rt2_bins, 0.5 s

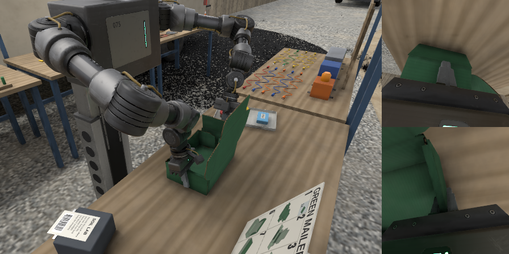R 455 -132 821, 20 1 -98, 0 -100 -1, 9. L 458 156 902, 1 -41 -91, 100 2 1, 0. Base. Camera 784 -698 1483, -42 73 -54, 86 50 2

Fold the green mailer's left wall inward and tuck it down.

0 128 128 128 128 128 128 255 128 75 126 166 108 130 255 128 128 128
